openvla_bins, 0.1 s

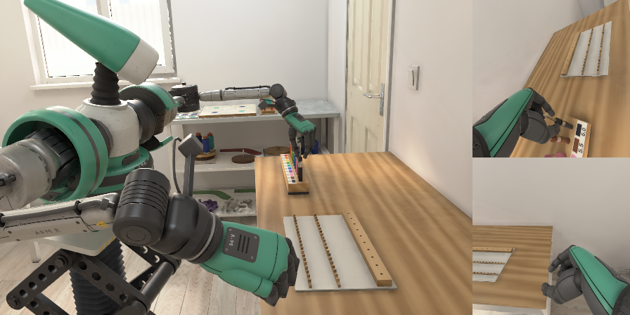R 45 158 566, 20 60 78, 96 3 -27, 13, tips 15 27 124, 15 67 126, 6 44 74, -10 41 66, -21 39 60. L 215 -12 1384, 5 96 27, -69 -16 70, 7, tips 15 -31 125, 15 -63 125, 6 -44 74, -10 -40 66, -21 -39 60. Base. Camera 522, -5 -96 -28

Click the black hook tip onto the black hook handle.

128 128 128 128 128 128 36 128 128 128 128 128 128 128 128 128 128 128 128 128 128 128 128 128 128 128 128 128 20 128 128 128 128 128 128 128 128 128 128 128 128 128 128 128 128 128 128
